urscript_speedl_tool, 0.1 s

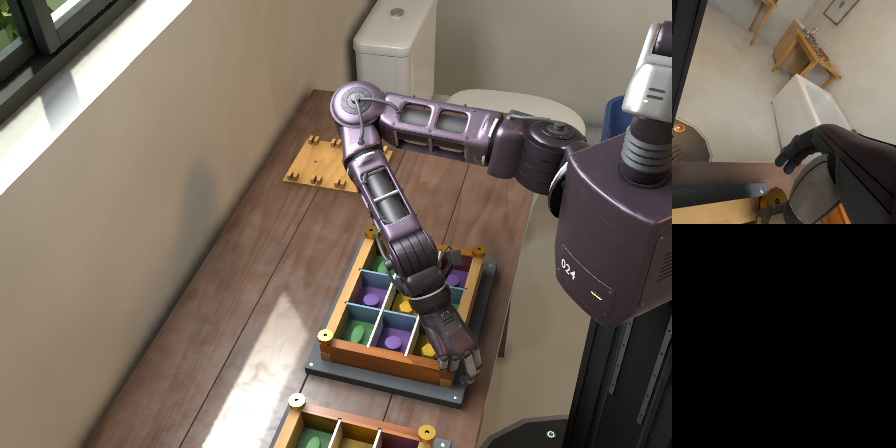R 121 995 754, 0 100 -1, 54 -1 -84, 43, tips 12 7 105, 20 62 105, 6 62 105, -8 34 49, -18 34 44. Base. Camera 1076, -5 67 74, 100 7 0

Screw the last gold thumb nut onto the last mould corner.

speedl(in_tool([0.018, 0.037, 0.001, -0.01, -0.01, -0.16]), a=5)
rq_move(163)
set_thumb([-0.005, 0.023, -0.007])
set_index([0.000, 0.000, 0.000])
set_middle([0.000, 0.000, 0.000])
set_ring([0.001, -0.003, 0.036])
set_little([0.009, -0.013, 0.011])
set_base([0.000, 0.000, 0.00])
